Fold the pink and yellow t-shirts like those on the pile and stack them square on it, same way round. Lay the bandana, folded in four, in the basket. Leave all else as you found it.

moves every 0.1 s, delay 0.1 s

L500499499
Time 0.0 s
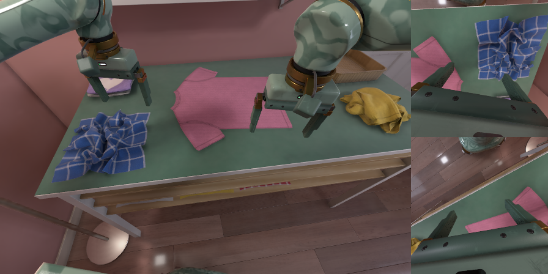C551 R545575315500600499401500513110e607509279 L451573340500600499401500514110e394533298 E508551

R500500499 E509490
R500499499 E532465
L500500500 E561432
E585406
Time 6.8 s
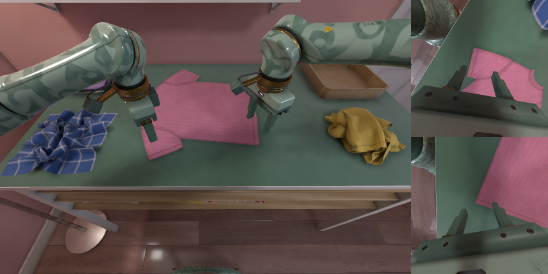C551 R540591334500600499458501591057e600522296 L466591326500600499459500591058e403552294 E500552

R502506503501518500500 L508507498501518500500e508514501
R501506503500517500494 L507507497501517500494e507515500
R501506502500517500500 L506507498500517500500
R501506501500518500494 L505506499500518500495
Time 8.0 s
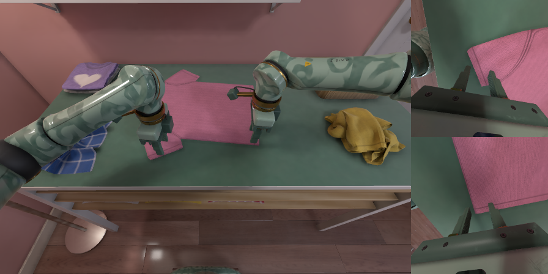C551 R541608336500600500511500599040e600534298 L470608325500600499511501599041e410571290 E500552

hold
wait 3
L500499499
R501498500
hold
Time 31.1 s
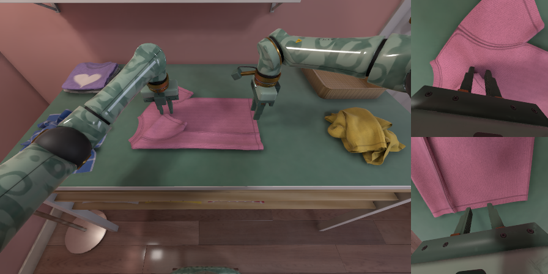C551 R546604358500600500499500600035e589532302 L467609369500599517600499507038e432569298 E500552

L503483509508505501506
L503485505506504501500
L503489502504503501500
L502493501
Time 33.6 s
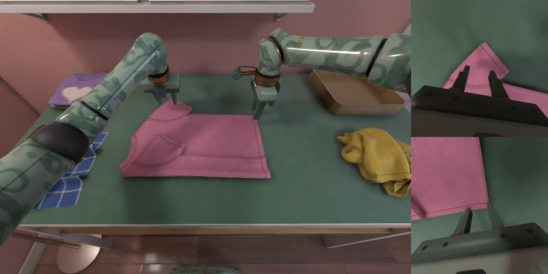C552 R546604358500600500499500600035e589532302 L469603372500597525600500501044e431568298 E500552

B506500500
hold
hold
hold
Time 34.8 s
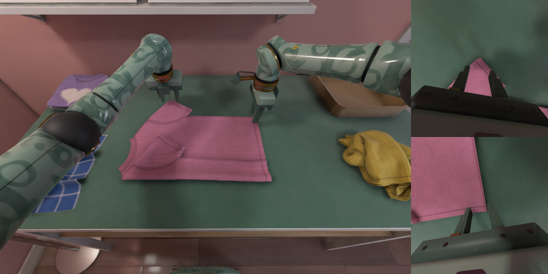C551 R546609358500600500499500600035e588534303 L470608381499597525600500501044e440562302 E500552

R500505499 L500507503
hold
hold
hold
R500501499 L500502500
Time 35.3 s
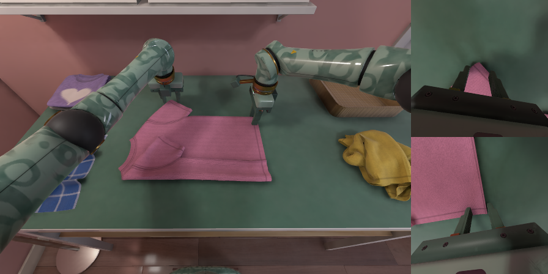C551 R546611358500600500499500600035e589535303 L470610382499597526600500501044e441562302 E500552

R500505499 L500505501
R500507500 L500505501
R500505500 L500503501
R499503499 L500502500
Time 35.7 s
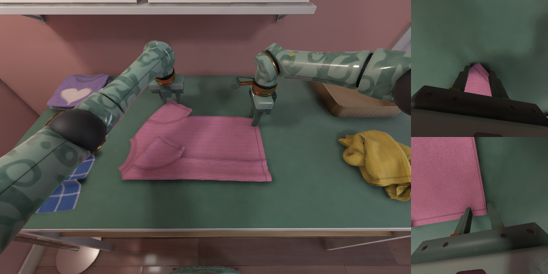C551 R546613358500600500499500600035e588537303 L470612383500597525600500501044e442562302 E500552

R500504499 L500502500
R500503499
L500501501
L500502501
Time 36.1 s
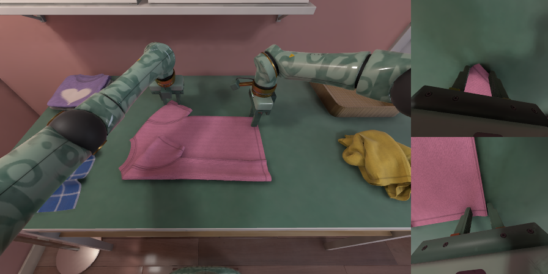C551 R546613358500600500499500600035e588537303 L470612383500597526600500501044e442562303 E500552

hold
hold
hold
R499502499500500500494 L499502500500500500490
R499503498 L499502500500500500490
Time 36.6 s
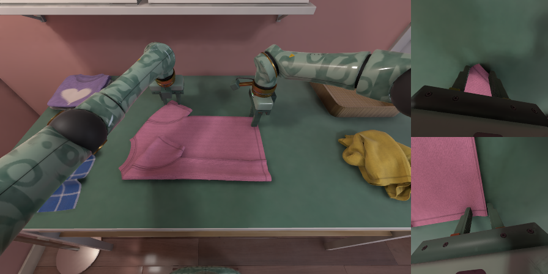C551 R546613358500600500499500600031e588537303 L470612383500597526600500501044e442562303 E500552

R500503498501500500494 L500502500500500500490
R500502497 L499502500500500501492
R500503497500500500494 L499503500500500501490
R500503496 L499503500500500500490
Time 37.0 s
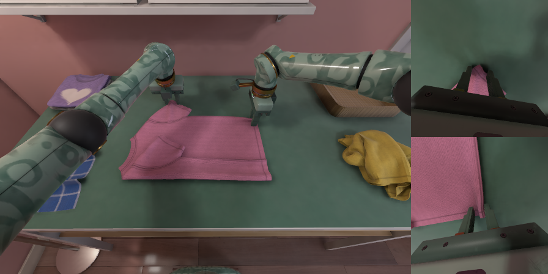C551 R546613357500600500499500600018e589537303 L471612383500597526600500501024e442562303 E500552

R500503496500500500494 L499503500500500500490
R500502496
R501503496500500500494 L499502500500500501493
R500503494500500500494 L498503500500500501493
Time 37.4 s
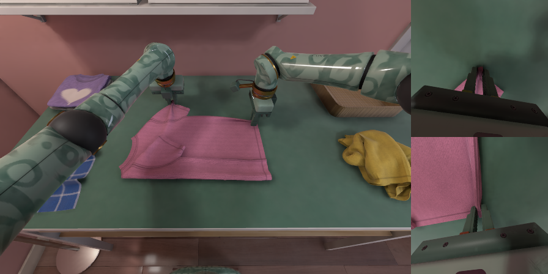C551 R546613356500600500499500600003e590536303 L471612383500597526600499501007e442562303 E500552

R500503494 L498503500500500501495
hold
hold
hold
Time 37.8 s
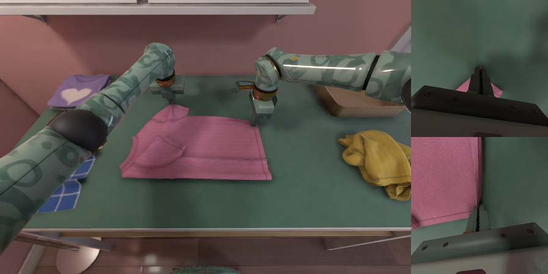C551 R546613355500600501499499600003e591536302 L471612383500596526600500501004e442562302 E500552

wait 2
R501501498500500500500 L499497498501500500500
R501498497502500500500 L499491495503500500500
R500495496504500500500 L499483491505500500500
R500492495505500500500 L500477488507500501500
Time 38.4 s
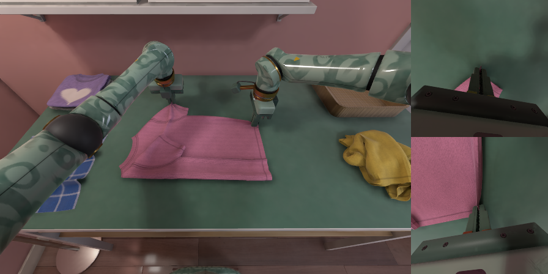C552 R546612353500600504499496600003e594535301 L470608381500595531600500500004e437566301 E500552

R500491495505501500500 L500476486507500500500
R500491496505500500500 L500477484507500500500
R500492496505500500500 L500479483507500500500
R500492495506500500500 L500480481507500500500
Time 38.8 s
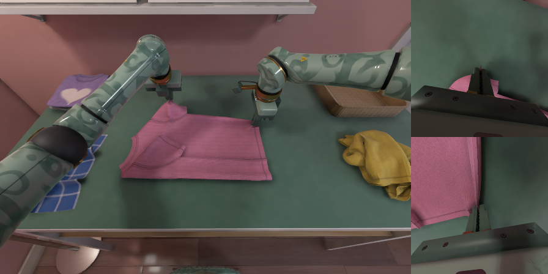C551 R546609352500599511499489599003e598533299 L470599375500591542600500501004e428570297 E500552

R500493494506500500500 L500481479507500500500
R500494493506500500500 L500483478507500500500
R500494493505500500500 L500485478507500501500
R500495494505500500500 L500486477506500501500
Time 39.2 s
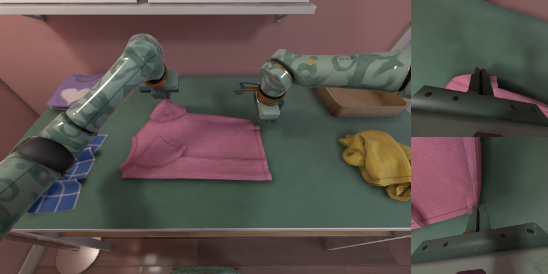C551 R546606349500598520499480598003e602531297 L470591366499586552600500501004e421574294 E500552

R500496493505500500500 L500488476506500500500
R500496493505500500500 L500490475507500500500
R500496493506500500500 L501491475507500500500
R500497493506500500500 L500492475507500500500
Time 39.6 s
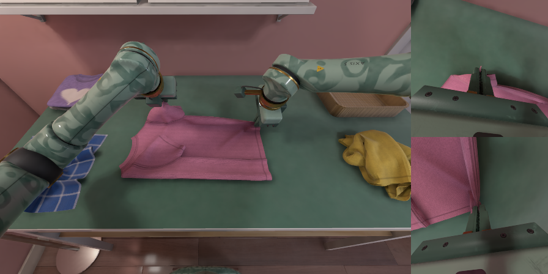C551 R546604346500596528499472596003e605530295 L470586356500580560600500501004e415576290 E500552

R500498492505500500500 L500495474506500500500
R500498492505500500500 L500497473506500501500
R500499492505500500500 L500499473507500501500
R500500492506500500500 L501500473507500500500e494513487
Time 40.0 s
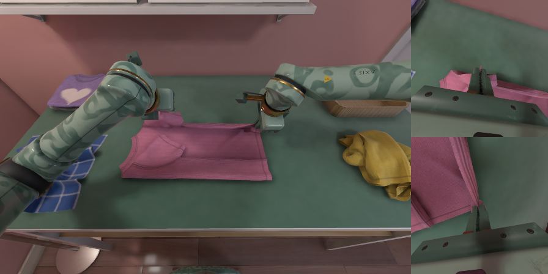C551 R546604343500593536500464593003e608530293 L470585344500573568600500500004e411579285 E500552

R500500492506500500500 L500502474507500500500
R500500493505500500500 L500504474507499500500
R500501493505500500500 L500506474507499501500
R500502493506500500500 L500508475507500501500
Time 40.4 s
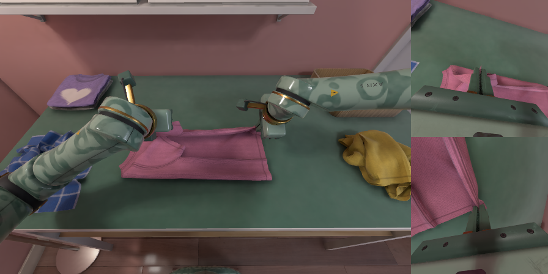C551 R546604340500590543499457590003e610530292 L470586333499565576600500501004e408585279 E500552

R500503493506500500500 L500509476507500501500
R500504493506500500500 L500511476508500500500
R500504493506500500500 L500513479508500500500
R499503494506500500500 L501511485506500500500
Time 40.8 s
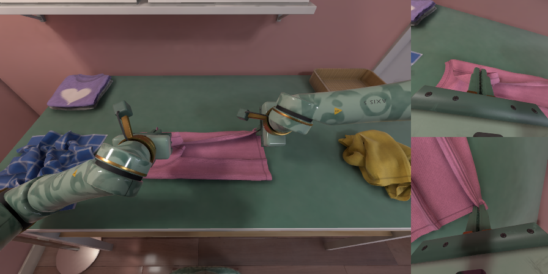C551 R546605337499586551499449586003e611532291 L470591323499556583600500501004e404589272 E500552

L501506492
R500501499
hold
L500500500
hold
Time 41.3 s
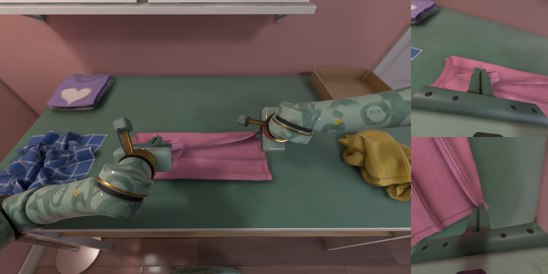C551 R546606337500584554499446584003e611533291 L471593321499554584600500501004e404590270 E500552

R500500499 L499501499499500500500
R500501499501500500500 L499505496497500500500
R500502499 L499510493494501500500
R500503498502500500500 L500516490490501500500
R500503498502500500500 L500519489488500500500
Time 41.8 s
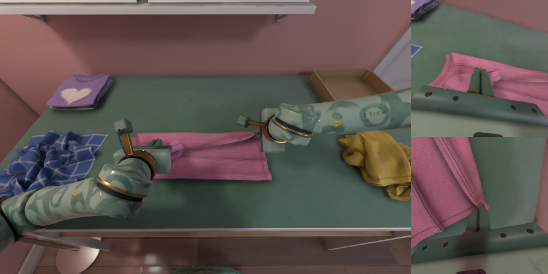C551 R546607336500584554499446584003e611533291 L470596319500559580600500500004e404591269 E500552

R500503498502500500500 L500520488488500500500
R500504497502500500500 L500518489490500500500
R500503497 L500515490492500500500
R500502498501500500500 L500509493494500500500
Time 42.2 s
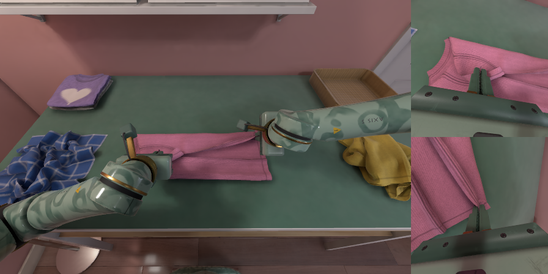C551 R546609335500582557499443582003e611535291 L470604315500572570600500500004e404593266 E500552

L499504497
hold
hold
hold
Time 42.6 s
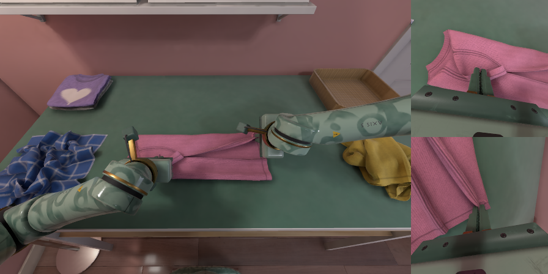C551 R546609335500582557499443582003e611535291 L470606314500574567600500500004e404594266 E500552

R500499500500500500523 L500499499500500500540
hold
hold
hold
hold
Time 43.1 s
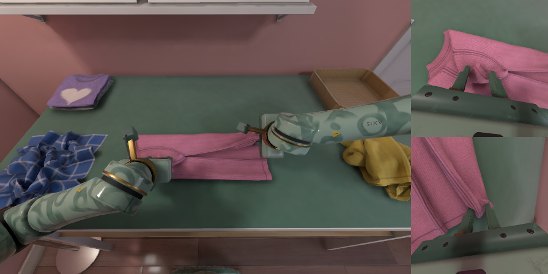C551 R546609335500582557499443582026e611535291 L470606313500574567600500500044e404594265 E500552

hold
R500500499 L500499500
R500500497498500500500 L500496502498500500497
R500499495496500500500 L500493504495500500490
R500499493494500500500 L500489507492499500494
R500499489491500500503 L501486511489499500494e513492522
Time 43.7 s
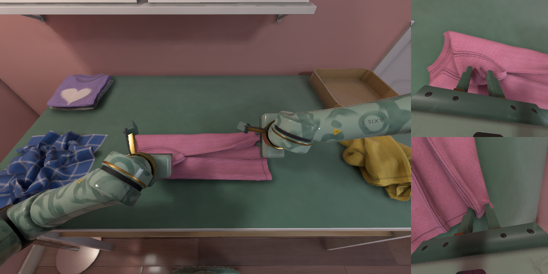C551 R546609333500586551499449586027e611534291 L470602316500580560600500501033e408594268 E500552

R500499487489500500500 L501489514487500500500e505479530
R500499486488500500500 L500494517486500500492e498471531
R500499486489500500500 L500498518487500500500e496472525
R500499486489500500500 L500501518488500500492e498477520
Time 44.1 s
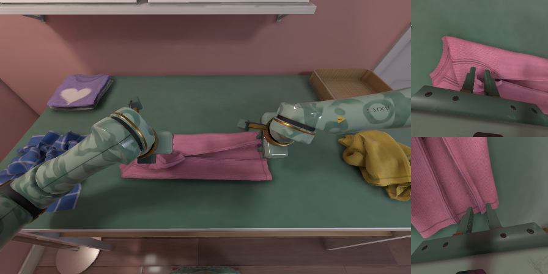C551 R546609328500592538500462592029e612532290 L470600322499589545600500501020e408584280 E500552

R500499485488499500500 L500505515487500499500e499481516
R500498485487498499500 L500509511486500499500e500484513
R500495487488496499500 L500514506488500500500e502493506
R500492488489494499503 L500518500491500500500
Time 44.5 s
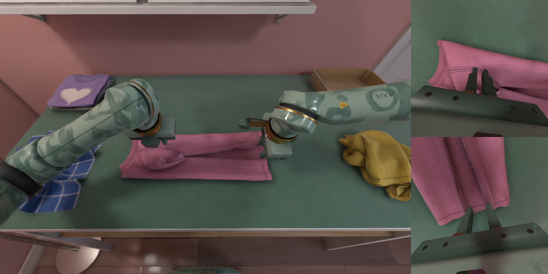C551 R546608322500598521496479598029e612530290 L470605327499596527600500501012e409577285 E500552

R499490489489491498500 L500514493492500500500
R499489491490488498500 L500507489492500499500
R498489493492487499500 L499503483493500499500
R498490493493488499500 L500501478495500500500
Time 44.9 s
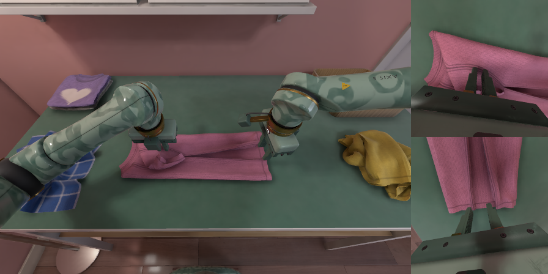C551 R545603318500600506478494597032e611527290 L470609322500599515600500501012e408577285 E500552

R497490494494489499500 L500500476495500500500
R497491494496488499504 L499500476495500500500
R497493494498488499500 L499500476495500500500
R496493493499487500500 L500499476495500500500
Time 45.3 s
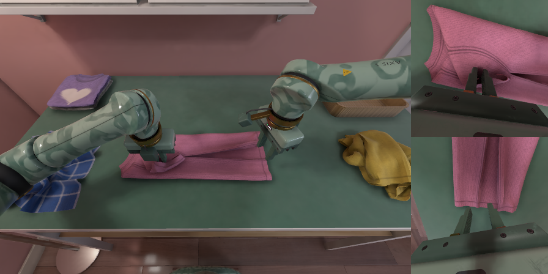C551 R544600316500600501463499593036e609524291 L470609313500600509600500501012e404575285 E500552

R495494493499487500500 L500499476495500500500e496497499
R494494493500486500500 L500500476494500500504
R493494493500485500500 L499499481495500500500
R493494493500484500503 L498496488496500500506
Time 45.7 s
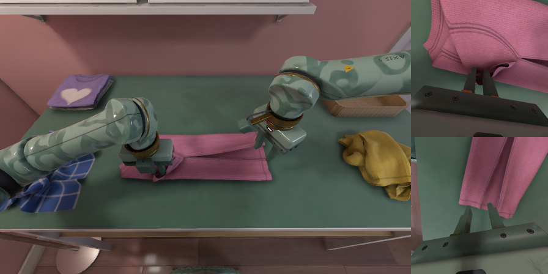C551 R542597313500600500444500583036e608521291 L470609304500600502600500501016e402573285 E500552

R493494493500483500500e493491502 L498491492
R492495493500483500500 L497486495499500500506
R492495493500485500500 L496481496
R492496494500486500500 L496479497
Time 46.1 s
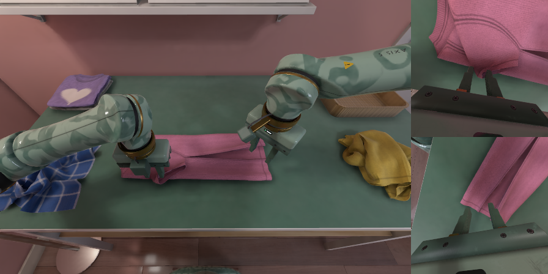C551 R538595310500600500426500567039e606518292 L469603301500600500600500501028e400568286 E500552

R494497495500489500500 L497482498
R496498497500492500500 L498488499
R498499498 L499493500
L500497500500500500503
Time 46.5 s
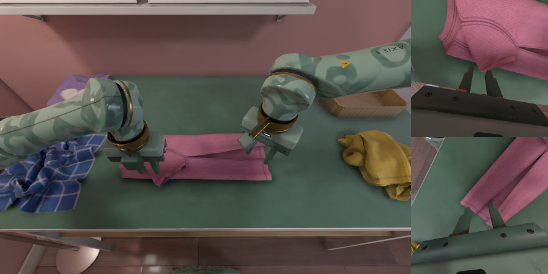C551 R537594309500600500418500557039e604517293 L468598301500600500600500501028e399562288 E500552

hold
hold
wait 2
L502503497500500500504
L504507494500500500514
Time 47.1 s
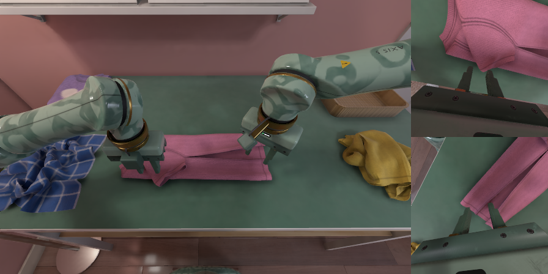C551 R536594309500600500418500557039e604517293 L468598301500600500600500501035e399563288 E500552

L507512491
L508515490501500500505e508516498
L506518492e507520494
L504520495500500500500
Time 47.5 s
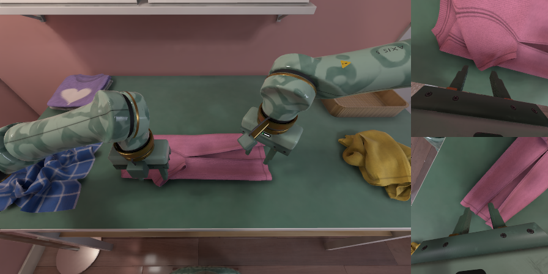C551 R536594308500600500418500557039e604517293 L471603297500600500600500501050e402569287 E500552

L502517497
L500512498
L500506499
hold
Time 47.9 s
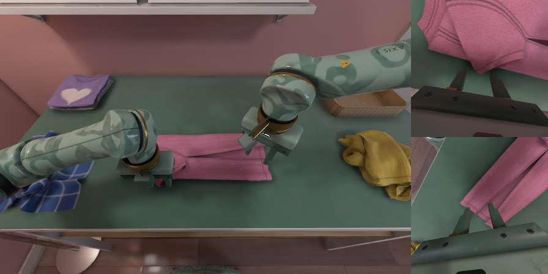C551 R536594308500600500418500557039e604517293 L471610296500600500600500501050e402574284 E500552

hold
hold
L500502500
L500505500
L500506500
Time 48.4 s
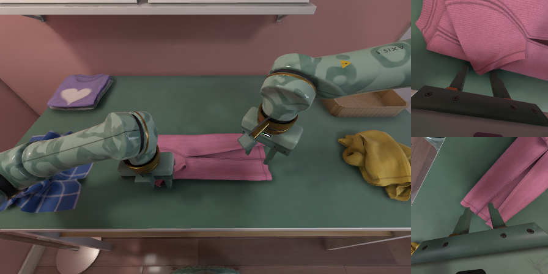C551 R536594309500600500418500557039e604517293 L471611296500600500600500501050e402575283 E500552

L500504500
hold
L500501499
L500501499
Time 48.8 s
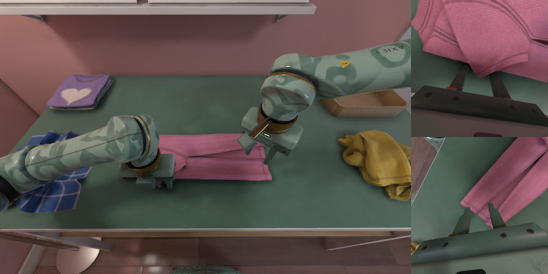C551 R536594308500600500418500557039e604517293 L471613296500600500600500501050e402576283 E500552

L500502499
hold
L500502500
hold
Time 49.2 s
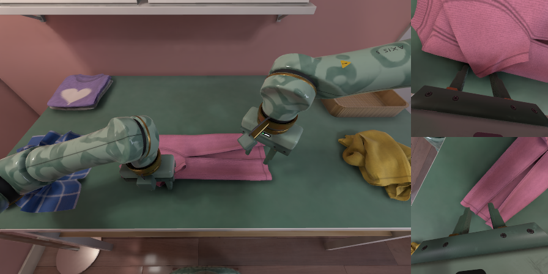C551 R536594309500600500418500557039e604517293 L471613296500600500600500501049e402576283 E500552

hold
L500502500500500500491
L500501500
hold
L500501499
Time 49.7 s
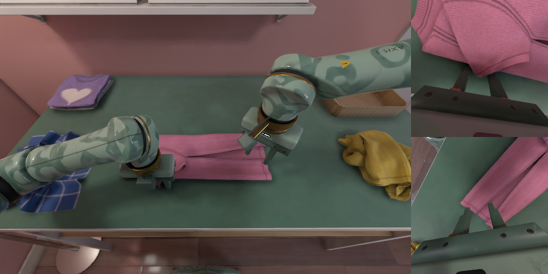C551 R536594309500600500418500557039e604517293 L471613296500600500600500501040e402576283 E500552

L500501499500500500491
hold
hold
hold
L500501499500500500490
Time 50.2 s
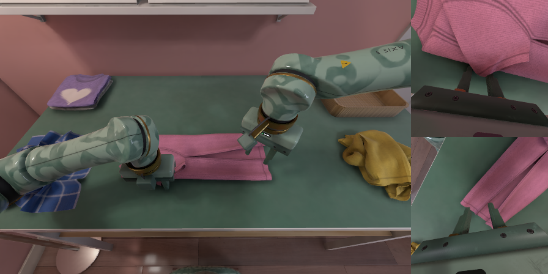C551 R536594309500600500418500557039e604517293 L471613296500600500600500501031e402576283 E500552

hold
hold
hold
L500501500500500500490
L500501500500500500490
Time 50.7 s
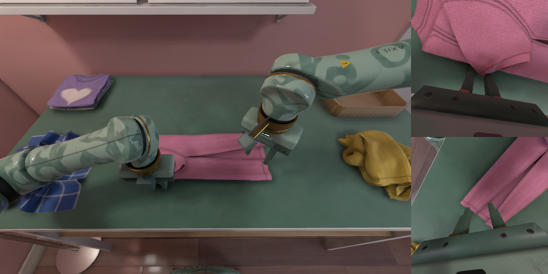C551 R536594309500600500418500557039e604517293 L471613296500600500600500501012e402576282 E500552

hold
hold
L500501500501500500494
L500501500501500500494
L500501500500500500495
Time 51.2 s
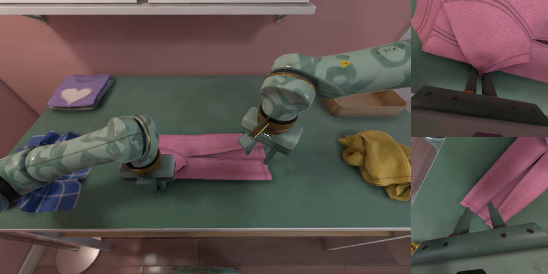C551 R536594309500600500418500557039e604517293 L471613296500600500600500501003e402576283 E500552

L500501499
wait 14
L500500499
hold
L500501499
hold
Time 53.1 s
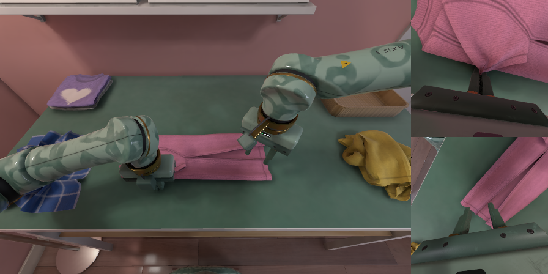C551 R536594309500600500418500557039e604517293 L471613296500600500600500501003e402576282 E500552

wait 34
L500494501
L500487504
L500480509
L500476513
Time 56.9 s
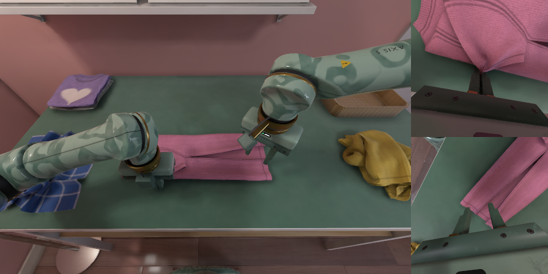C551 R536594308500600500418500557039e604517293 L471610298500600500600500501003e402572285 E500552

L500474517
L499474519500500501500
L499475519
L500477520
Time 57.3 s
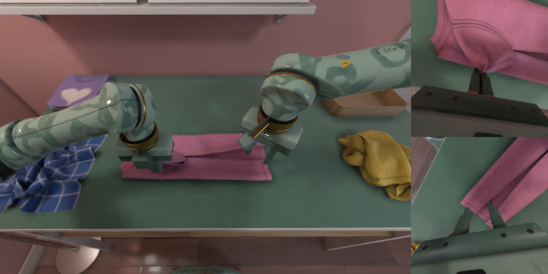C551 R536594308500600500418500557039e604517293 L471599305499600500600501501003e403562291 E500552

L499478522e505487508
L499479523e505487507
L500480523e504480508
L500480524e503478508
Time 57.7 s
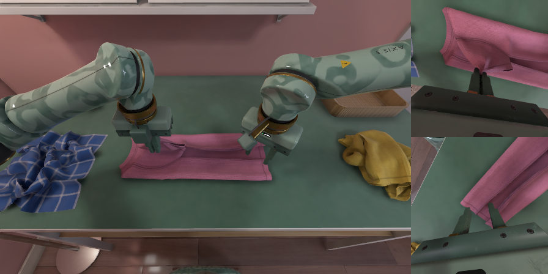C551 R536595309500600500418500557039e604517293 L471590315499600500600501501003e405554295 E500552

L499481525
L499482525
L499482525e506482506
L499482525e506481506
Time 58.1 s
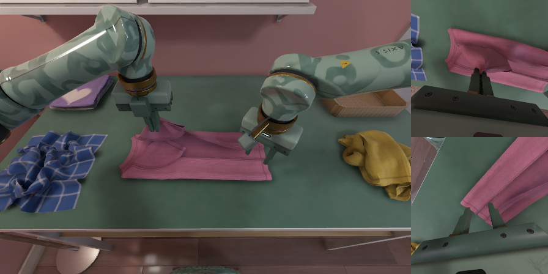C551 R536594309500600500418500557039e604517293 L471581327499600500600501501003e408546298 E500552

L499483525
L499485526
L499489528
L499494529
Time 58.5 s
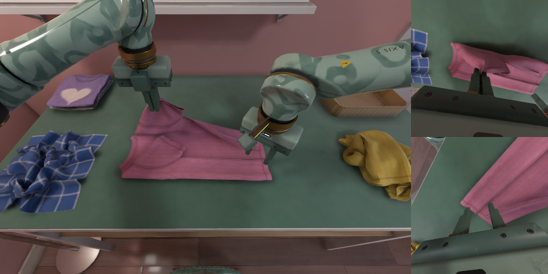C551 R536594308500600500418500557039e604517293 L470575337499600499600501501003e413541301 E500552

L498500530
L498506528
L499509521
L499509514
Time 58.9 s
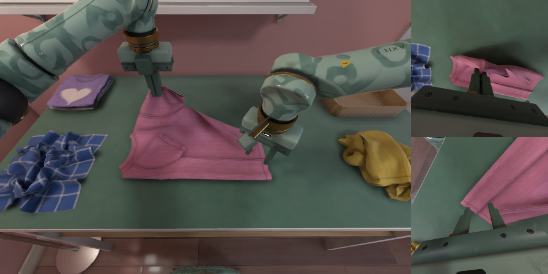C551 R536594308500600500418500557039e604517293 L470576350499600499600501501003e420543303 E500552

L499506507
hold
hold
L500499499
